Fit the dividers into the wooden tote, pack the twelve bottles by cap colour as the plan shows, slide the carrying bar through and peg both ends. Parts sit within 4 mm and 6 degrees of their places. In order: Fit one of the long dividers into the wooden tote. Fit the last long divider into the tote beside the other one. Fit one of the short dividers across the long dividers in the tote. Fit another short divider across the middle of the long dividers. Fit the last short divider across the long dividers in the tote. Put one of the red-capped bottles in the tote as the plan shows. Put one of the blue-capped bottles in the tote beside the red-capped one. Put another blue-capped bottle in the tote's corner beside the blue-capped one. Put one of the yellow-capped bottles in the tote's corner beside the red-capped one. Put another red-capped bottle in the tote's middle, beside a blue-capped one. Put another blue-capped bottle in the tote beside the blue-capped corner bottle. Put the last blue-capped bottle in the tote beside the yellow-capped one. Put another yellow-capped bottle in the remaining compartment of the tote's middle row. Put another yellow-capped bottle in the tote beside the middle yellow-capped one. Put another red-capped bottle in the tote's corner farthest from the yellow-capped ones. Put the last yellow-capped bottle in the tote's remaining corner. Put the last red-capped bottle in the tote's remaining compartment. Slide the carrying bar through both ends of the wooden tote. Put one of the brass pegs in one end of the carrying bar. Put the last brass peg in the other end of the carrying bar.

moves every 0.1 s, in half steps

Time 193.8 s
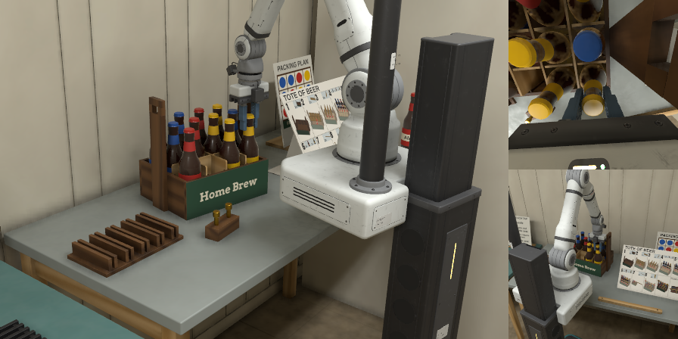C520 R499631686500600501575499567031e536496647

hold
hold
R500500500500500500515
hold
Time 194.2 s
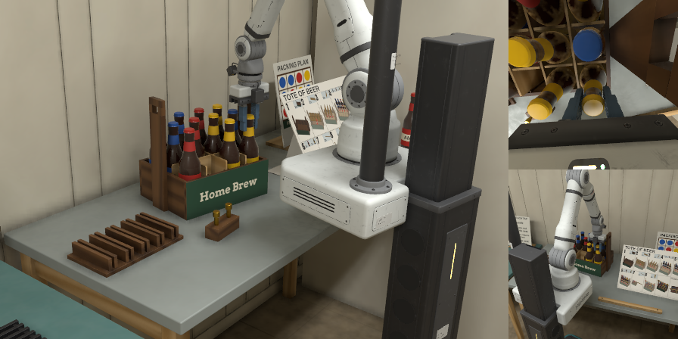C520 R499631686500600501575499567032e536496647

hold
hold
hold
hold
R500490498
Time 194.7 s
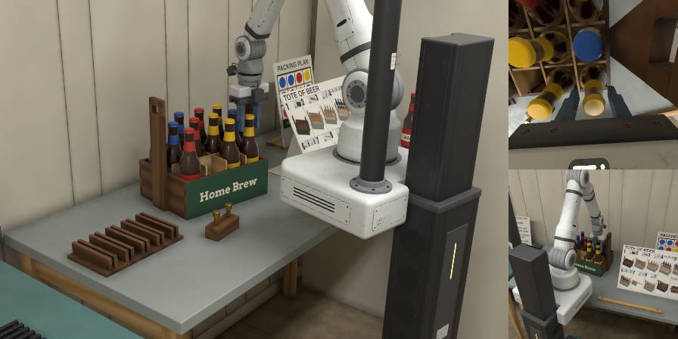C520 R499631686500600501575499567046e536496647

R500470500
R502448500
R502432502
R514430509
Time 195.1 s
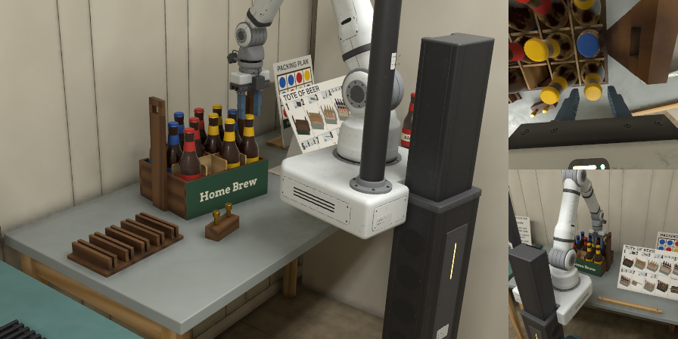C520 R500620686500600501575499567046e541492642

R536434524
R559446539498500500503
R578456549
R589466555
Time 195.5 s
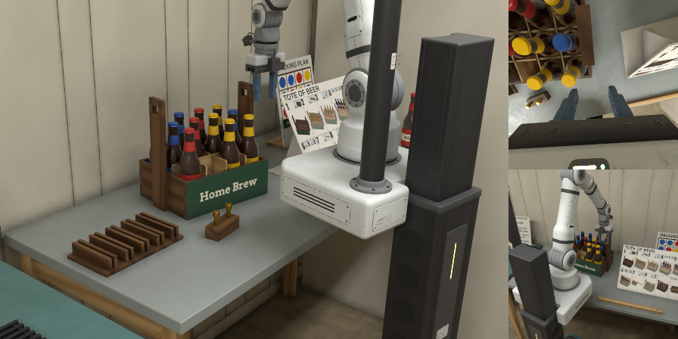C520 R513609694500600500575500567049e551488638

R594474558
R596480561
R596484561
R593486562500500498503
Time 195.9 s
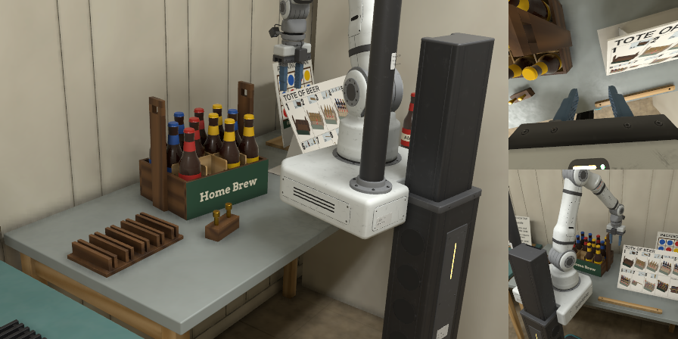C520 R530606705499600500575501567049e558488640

R596488561
R596490561500500498504
R595492563
R595494563
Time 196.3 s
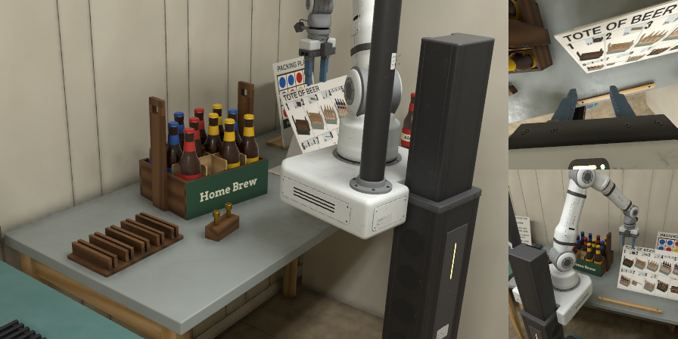C520 R551603719500600500575500567053e564489645

R598496561
R598498561500500498503
R596498561
R595498563
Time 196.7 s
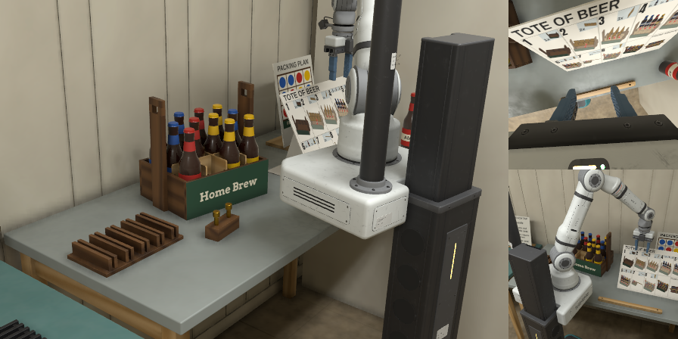C520 R569602730500600500574500567056e570492653

R595500563
R597500563
R596502561
R596502561
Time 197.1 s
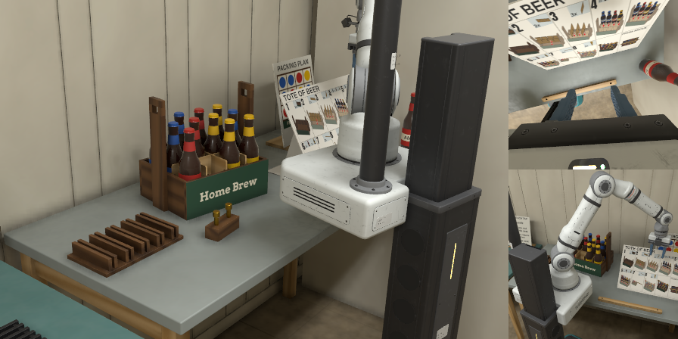C520 R591602744500600500575500567056e578497663

R596504561
R596506561
R596508561
R594510560
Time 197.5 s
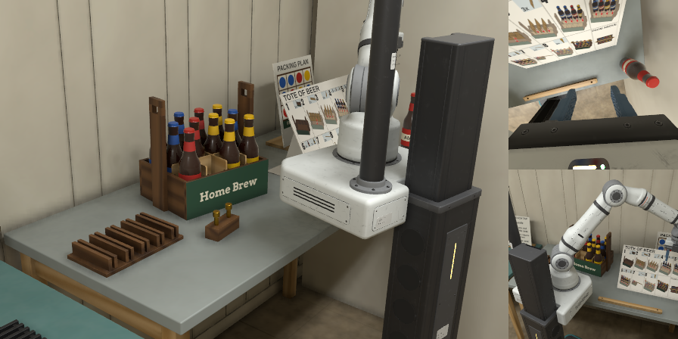C520 R611603756500600500574500567056e587506673

R594512560
R594516560
R594522560
R589528555
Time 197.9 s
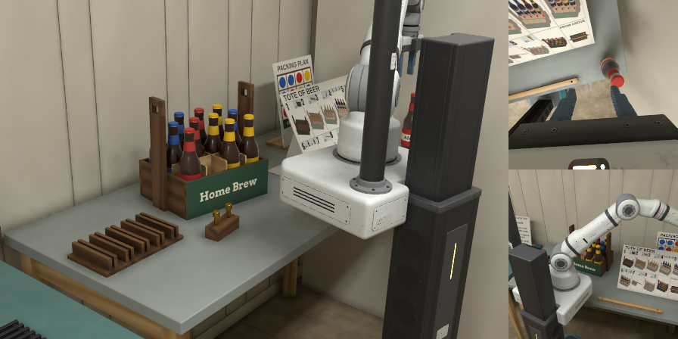C520 R628606767500600500575500567056e597519684

R578536549
R558540536
R534540523
R516528511
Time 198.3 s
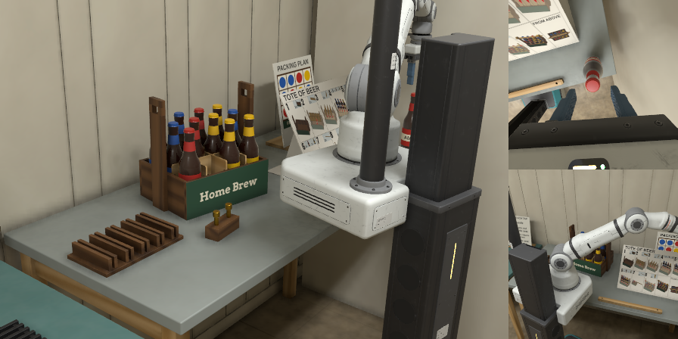C520 R640615775500600500575500567056e604533692

R505514503
hold
hold
hold
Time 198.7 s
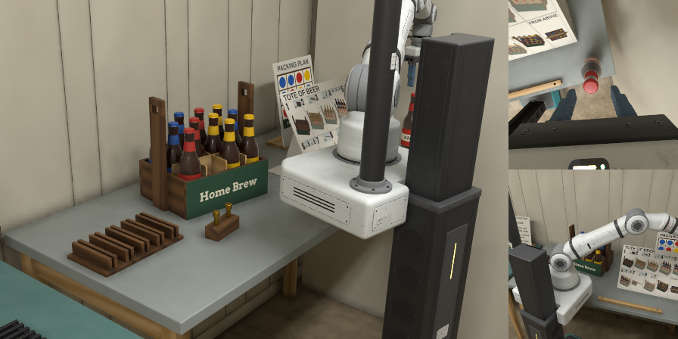C520 R641616775500600500575500567056e605535692

R499520494
R498540489
R498558491
R499562496
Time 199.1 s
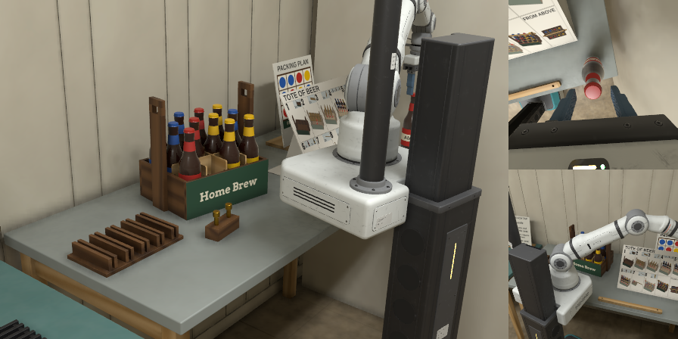C520 R640624774500600500575500567056e605535693

R500560498
R500548500
R500526500
hold
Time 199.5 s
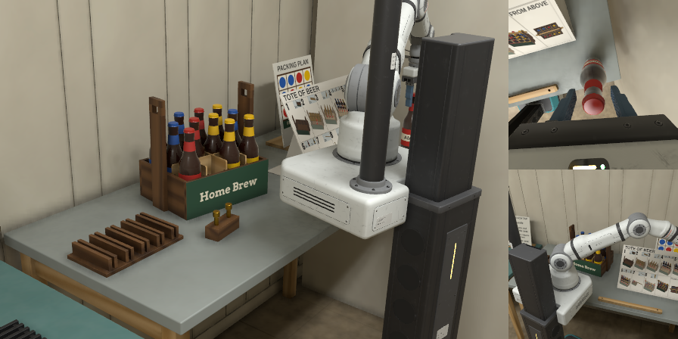C520 R641633773500600500575500567056e606539695

hold
R500498500500500500460
R500500500500500500460
R500500500500500500460
R500500500500500500460
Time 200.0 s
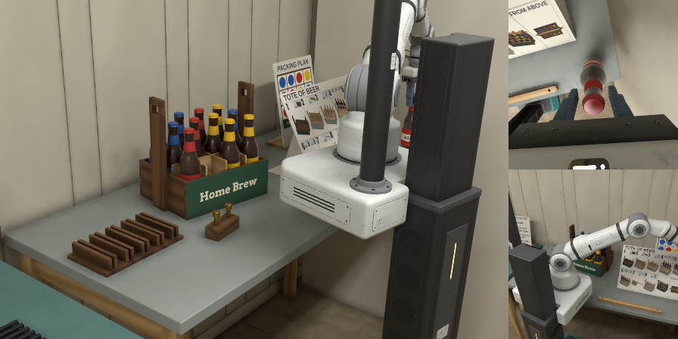C520 R640633773500600500575500567044e606539694

R500500500500500500460
R500500500500500500464
hold
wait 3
R500478500
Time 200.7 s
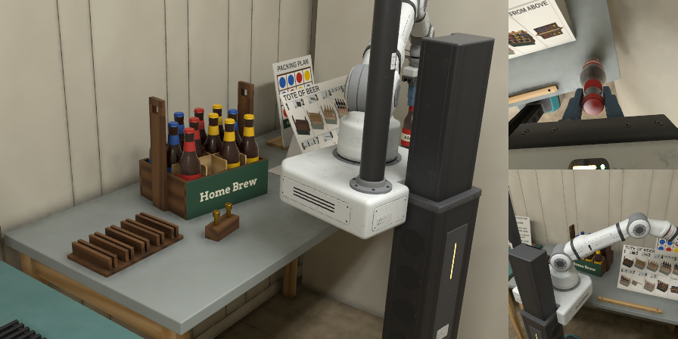C520 R641633773500600500575500567031e606539695

R496454497
R486424491
R472406480
R453400470
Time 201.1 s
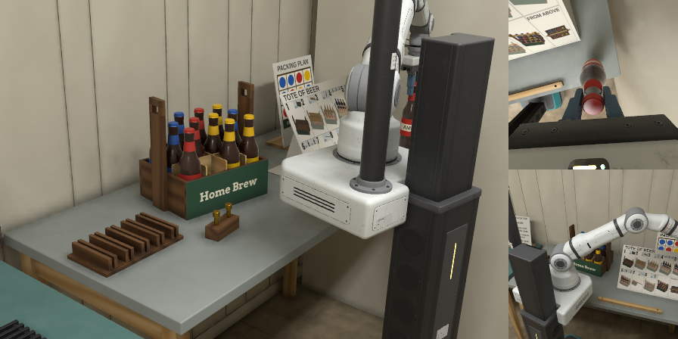C520 R638621772500600500575500567031e603531691

R439406459
R427418450
R419424446
R416432444
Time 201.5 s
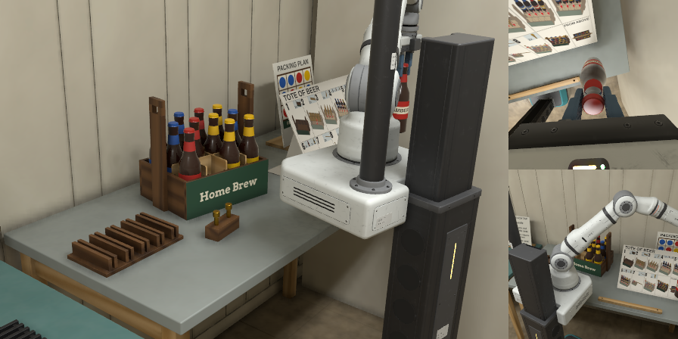C520 R624604762501600500575500567031e594514680

R412438441
R411444439
R411446439
R409448438
